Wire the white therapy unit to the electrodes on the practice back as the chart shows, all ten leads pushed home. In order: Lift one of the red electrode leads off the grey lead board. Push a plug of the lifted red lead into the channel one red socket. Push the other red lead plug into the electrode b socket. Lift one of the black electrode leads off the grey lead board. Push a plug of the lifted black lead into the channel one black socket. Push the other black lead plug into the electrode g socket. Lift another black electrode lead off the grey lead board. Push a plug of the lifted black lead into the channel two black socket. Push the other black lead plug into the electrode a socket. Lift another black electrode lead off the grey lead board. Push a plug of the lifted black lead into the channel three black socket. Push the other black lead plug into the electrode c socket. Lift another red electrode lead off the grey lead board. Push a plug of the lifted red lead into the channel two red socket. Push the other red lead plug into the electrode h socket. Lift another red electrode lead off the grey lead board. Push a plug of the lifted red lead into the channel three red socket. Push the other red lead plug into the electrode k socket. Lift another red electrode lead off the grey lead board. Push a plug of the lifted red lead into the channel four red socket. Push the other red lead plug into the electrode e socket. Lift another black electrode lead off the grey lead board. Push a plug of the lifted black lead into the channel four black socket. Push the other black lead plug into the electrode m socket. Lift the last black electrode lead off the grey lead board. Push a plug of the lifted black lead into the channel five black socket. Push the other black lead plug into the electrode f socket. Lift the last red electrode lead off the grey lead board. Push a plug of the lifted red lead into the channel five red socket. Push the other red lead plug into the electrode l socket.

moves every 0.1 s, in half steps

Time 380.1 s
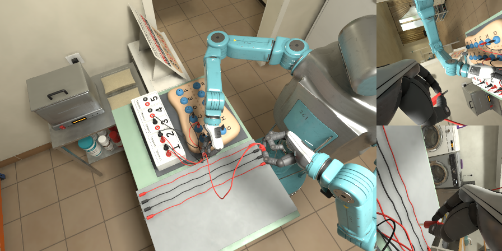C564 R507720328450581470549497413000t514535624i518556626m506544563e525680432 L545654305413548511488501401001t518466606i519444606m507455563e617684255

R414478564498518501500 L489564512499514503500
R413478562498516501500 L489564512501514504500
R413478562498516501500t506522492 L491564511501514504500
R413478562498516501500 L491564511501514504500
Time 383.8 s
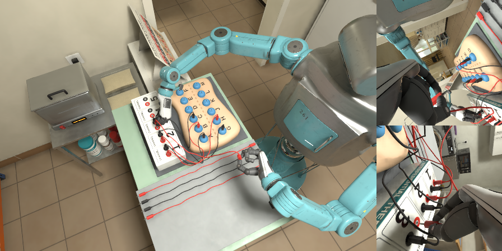C564 R457728366445581479525492403000t515535624i516556626m506545563e530685444 L538699314416540538458498409001t518466606i519444606m507455563e623716264

hold
hold
hold
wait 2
R500504500
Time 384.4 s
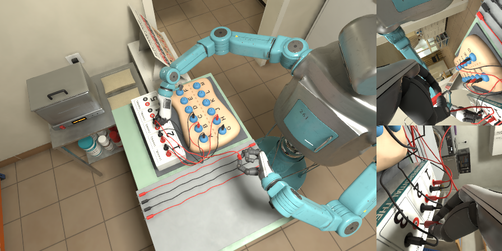C564 R457728366445581479525492403000t515535624i516556626m506545563e530684443 L538699314416540538458498409001t518466606i519444606m507455563e623716265

R500510500
R499510498
R500508500
R500508500
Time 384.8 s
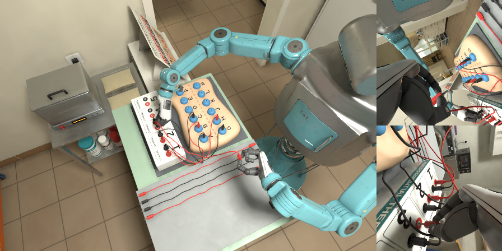C564 R457730365445581479525492403000t515535624i516556626m506545563e530685443 L538699314416540538458498409001t518466606i519444606m507455563e623716265

R500510500
hold
hold
hold
hold
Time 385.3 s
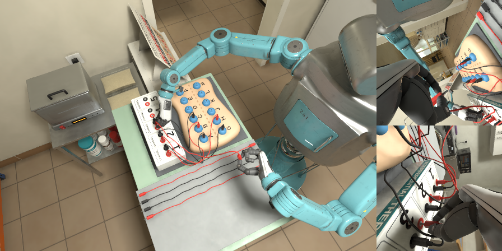C564 R457730365445581479525492403000t515535624i516556626m506545563e530686443 L538699314416539538458498409001t518466606i519444606m507455563e623716265

R501508502499500503500t504530487i506470485
R499516503497500503500t504532485i506468483
R499522503i507468483
R497524503
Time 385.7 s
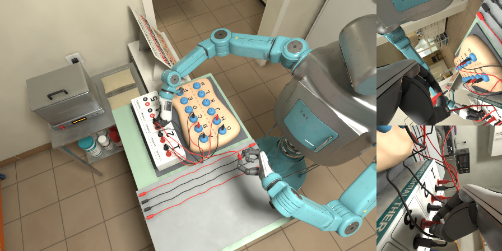C564 R457732365443579477525491404000t513536624i516556626m506545563e530687443 L538699314416539538458498409001t518466606i519444606m507455563e623716265

R498524505500500500500
R498526505
R498526505
R497518503
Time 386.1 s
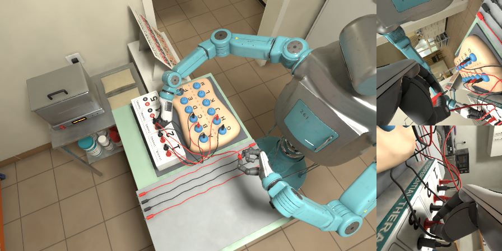C564 R457734366443579477525490404000t512536624i516556626m506545563e531688443 L538699314416539538458498409001t518466606i519444606m507455563e623716265

R496510501
R498504501
R498504501
R498504501
hold
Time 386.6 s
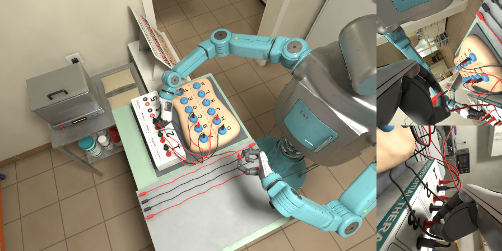C564 R457734366444579477525490404000t513536624i516556626m506545563e530688443 L538699314416539538458498409001t518466606i519444606m507455563e623716264

hold
Rt506528488i506470485
Rt504514495i503486494m500500502
Rt503497500i500504499m500499508
Rt502491500i499511499m500499510
Rt502490500i498512499
Rt501490501i498511500m500500505
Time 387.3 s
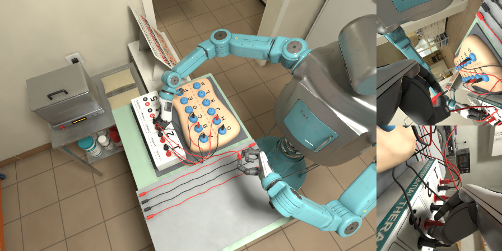C564 R457734366444579478525491404009t515530624i516564625m506543572e530688443 L538699314416540538458498409001t518466606i519444606m507455563e623716264

Rt501492500i499504500m500500502
hold
R500498500
R501492502t500495501i500501501
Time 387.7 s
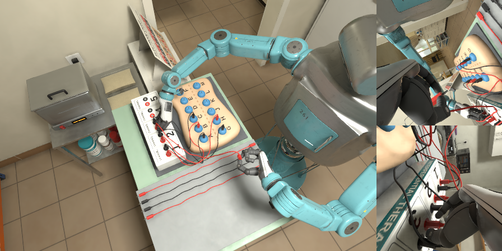C564 R457734365444579478525491404014t516526623i515567625m506543574e530688443 L538699314416539538458498409001t518466606i519444606m507455563e623716265

R503480503
R506466504
R508450506t498498501i500499500
R512434504
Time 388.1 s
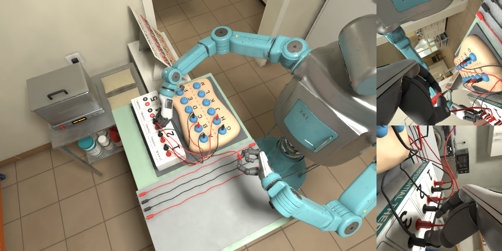C564 R459727366443579478525491404019t516522625i515568626m506543574e531685445 L538699315416539538458498409001t518466606i519444606m507455563e623716264

R518422502t498501501
R525414500499500498500t498502500e507466519
R538420489501502496500t500503500e505466515
R556432472500504494500t501503499e504468511
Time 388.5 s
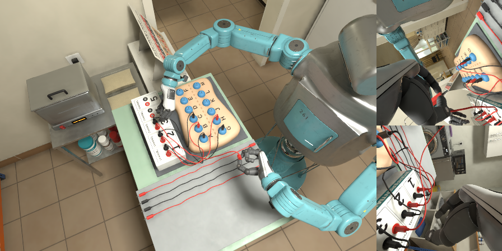C564 R464710366444580478524490403017t514524625i515568626m506543574e532678449 L538699315416539538458498409001t518466606i519444606m507455563e623716264

R570446459500506494500
R580454451499508492500
R585458447499508490500 Lt500491495i502511493
R587458446499508490500
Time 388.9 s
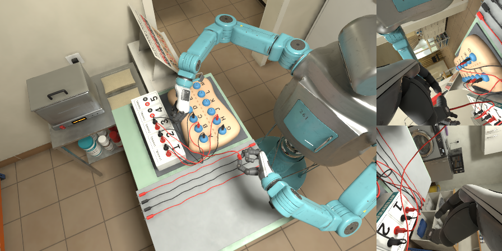C564 R481700356447583481518489402015t515526624i515568626m506543574e533674450 L538699315416539538458498409001t518466606i520444606m507455563e623716264

R587458446497508491500
R589458444497508491500
R587458445499508490500 Li498509494
R587458445499508490500e483468457
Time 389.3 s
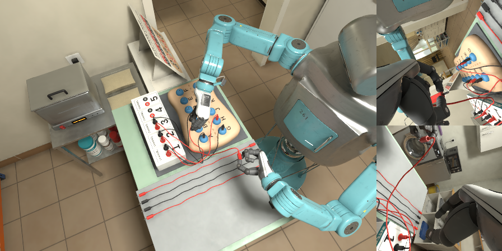C564 R499691344452586483512487402015t515526624i515568626m506543574e530670444 L538699315416540538458498409001t517466606i524445606m507455563e623716264

R587458446499508490500
R587458446499508490500
R587460446499508490500
R587458445499508490500 Lt502491495
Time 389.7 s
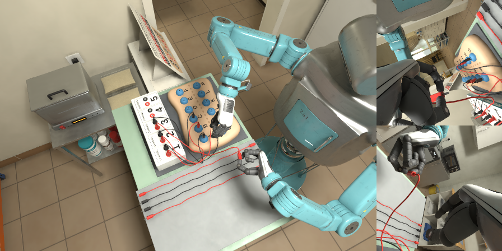C564 R518682333457589485505485401015t515526624i515568626m506543574e526663432 L538699315416540538458498409001t516466606i525445606m507455563e623716264

R587458446499508490500
R587458446499508490500e501448423
R578468450499506490500 Lt503491495i496509494
R563482455499506492500
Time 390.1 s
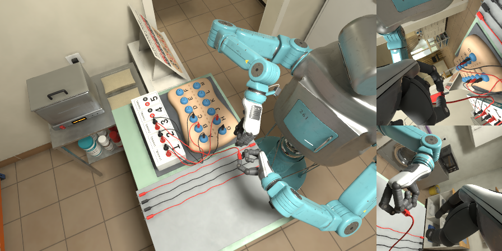C564 R537674322462592486498484401015t515526624i515568626m506543574e526653416 L538699314416539538458498409001t517466606i523444606m507455563e623716264

R541508467
R516534480499502498500
R499546490
R492536494
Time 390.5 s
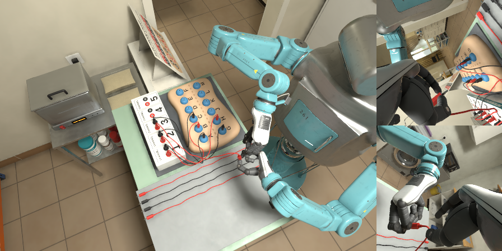C564 R542679316464592487495484401015t515526624i515568626m506543574e526653409 L538699314416540538458498409001t519466606i519444607m507455563e623716264

R495522498
R497510499
hold
hold
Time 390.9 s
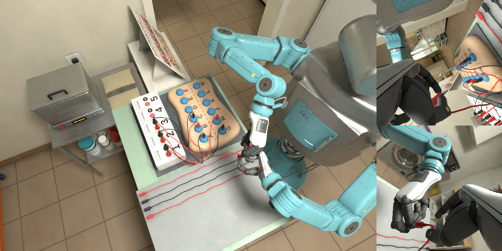C564 R541682316464592487495484401015t515526624i515568626m506543574e525655409 L538699314416539538458498409001t519466606i519444607m507455563e623716264

hold
hold
hold
hold
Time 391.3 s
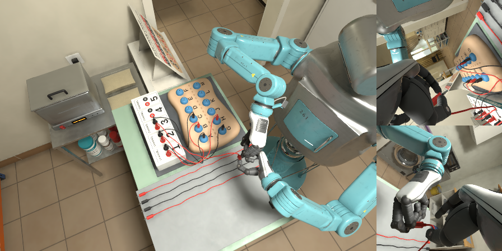C564 R541682316464592487495484401015t515526624i515568626m506543574e525655409 L538699314416539538458498409001t519466606i519444607m507455563e623716264

R502498495508496504500
R505498490513490508500
R504510486513490508500
R501524489510494505500
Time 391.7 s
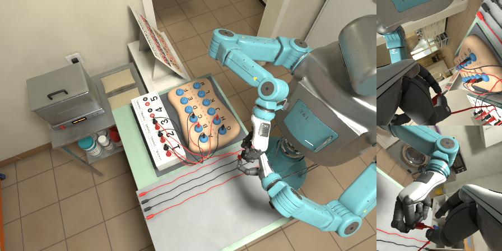C564 R541683314461592492501492400015t515526624i515568626m506543574e526654406 L538699314416539538458498409001t519466606i519444607m507455563e623716264

R494536494506496504500
R490542497503498501500
R491540499
R493532498
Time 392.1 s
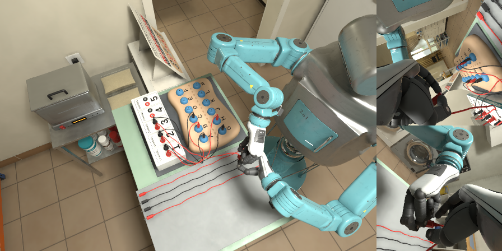C564 R539691314460591494503494400015t515526624i515568626m506543574e525658405 L538699314416540538458498409001t519466606i519444607m507455563e623716264

R497518499
R500506500e501496502
hold
hold
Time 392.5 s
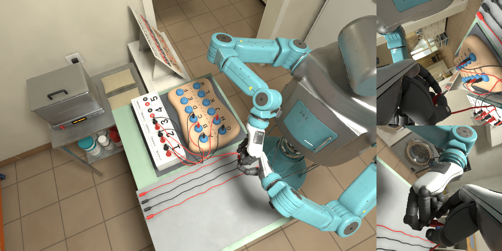C564 R539693313460591494503494400015t515526624i515568626m506543574e525658405 L538699314416540538458498409001t519466606i519444607m507455563e623716264

R497500499502500499500t500502500i500496500
R497500499504500499500t500504500i500494500
Ri500494500
R500502500502500499500t500504500i501493500
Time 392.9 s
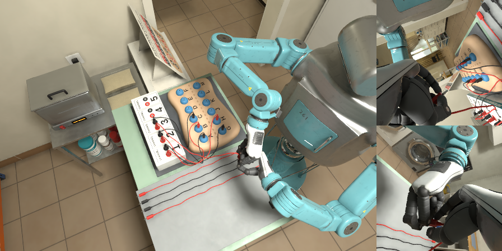C564 R539693313461592495503496400008t516529624i515562626m506543574e525658404 L538699314416539538458498409001t519466606i519444607m507455563e623716264

Rt500504500i501494500
R500500500i501494500
Rt500504500i500498499
Rt500504500i500499499
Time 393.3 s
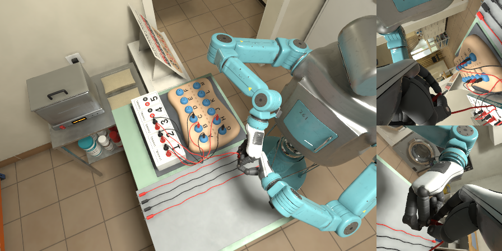C564 R539693313461592496503496400003t516533624i516559626m506543574e525658404 L538699315416540538458498409001t519466606i519444607m507455563e623716264

Rt500504500
Rt499500500i500497500
Rt500505498i501490497m500500499
Rt501511496i503484495m500500497
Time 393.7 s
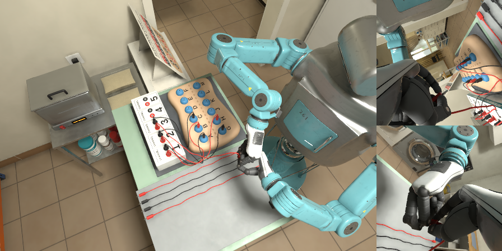C564 R539693313461592495503496400001t515535624i516558626m506543574e525658404 L538699315416539538458498409001t519466606i519444607m507455563e623716264

Rt502518493i504479491 Lt500493497i502508495
Rt502520492i504479490m500500497 Lt500498499i500503499
Rt502521492i503478490m500500497 Lt500501500i500499500
Rm500500497 Lt500502500
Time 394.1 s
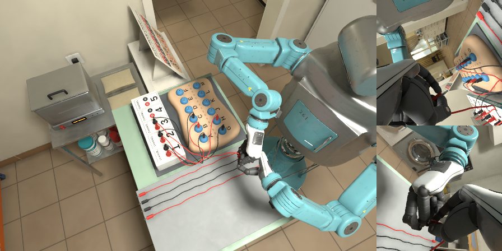C564 R539693313461592495502496400000t516535624i517557625m506544570e525658404 L538699314416539538458498409002t519466606i519443607m507455563e623716264

Rm500500497 Lt500503500i500498499
Rm500500497 Lt500503501i499498500
Lt500506501i499493500m500500502
Rm500500497 Lt498510500i498487501m500501506
